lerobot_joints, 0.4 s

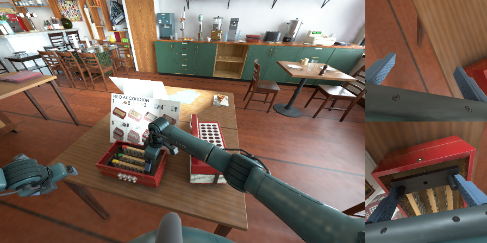R joints 55 -5 -62 60 -131 81 161, 511 103 106, 8 25 -97, -95 30 0, 99. L joints 90 81 -122 114 -138 58 92, 417 454 124, 38 30 -87, 61 -79 -1, 107. Torso joints 448. Base. Head -4 38. Camera 115 -6 628, 78 -6 -62, -7 -100 0
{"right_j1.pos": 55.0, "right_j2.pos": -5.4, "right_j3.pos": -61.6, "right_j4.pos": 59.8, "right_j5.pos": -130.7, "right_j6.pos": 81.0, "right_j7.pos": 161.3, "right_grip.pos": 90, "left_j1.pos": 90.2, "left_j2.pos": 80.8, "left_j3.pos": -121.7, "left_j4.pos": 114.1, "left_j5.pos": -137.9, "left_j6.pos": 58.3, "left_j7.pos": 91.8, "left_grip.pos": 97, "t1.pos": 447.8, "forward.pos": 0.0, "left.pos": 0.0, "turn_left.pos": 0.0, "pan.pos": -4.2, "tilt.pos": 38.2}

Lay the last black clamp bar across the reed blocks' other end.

{"right_j1.pos": 54.6, "right_j2.pos": -5.5, "right_j3.pos": -61.8, "right_j4.pos": 59.0, "right_j5.pos": -131.0, "right_j6.pos": 80.2, "right_j7.pos": 161.0, "right_grip.pos": 80, "left_j1.pos": 90.2, "left_j2.pos": 80.8, "left_j3.pos": -121.7, "left_j4.pos": 114.1, "left_j5.pos": -137.9, "left_j6.pos": 58.3, "left_j7.pos": 91.8, "left_grip.pos": 97, "t1.pos": 447.8, "forward.pos": 0.1, "left.pos": 0.1, "turn_left.pos": 0.0, "pan.pos": -4.2, "tilt.pos": 38.2}
